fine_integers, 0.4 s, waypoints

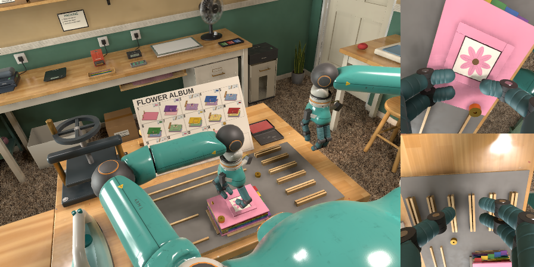R 430 -292 1028, 1 1 -100, -100 1 -1, 30, tips 0 -24 145, 12 23 146, -12 23 147. L 375 26 959, 0 0 -100, -94 -33 0, 27, tips 0 23 130, 12 -22 131, -12 -21 131. Base. Camera -157 262 1638, 78 -23 -59, -35 -93 -10
43021,-29205,102845,-21957,22284,-30,2956,0,-2384,14495,1152,2254,14620,-1151,2310,14688,37535,2646,95864,25589,-18202,4,2717,0,2275,12952,1152,-2154,13066,-1152,-2149,13071,0,0,0

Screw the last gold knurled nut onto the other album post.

43015,-29195,102868,-21952,22275,-25,2977,0,-2394,14492,1152,2287,14629,-1152,2316,14695,47066,-10928,95302,26968,-16199,140,2736,0,2264,12949,1152,-2130,13108,-1151,-2161,13081,-3,-5,0
